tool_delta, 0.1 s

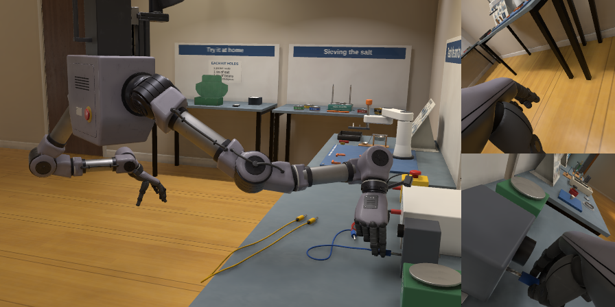R 378 469 1141, 13 99 3, -37 7 -93, 8, tips 14 35 124, 21 59 126, 5 57 125, -12 43 55, -28 40 51. L -320 613 1970, 0 100 0, -82 0 -57, 96, tips 15 12 123, 26 -105 124, 5 -106 125, -16 -106 122, -40 -102 103. Base. Camera 1301, 0 20 98, 100 -2 0

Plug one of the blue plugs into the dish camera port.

R504499500500500500492t503521492i499488496m500492496r500500500l500500500 L500500500 B500500500
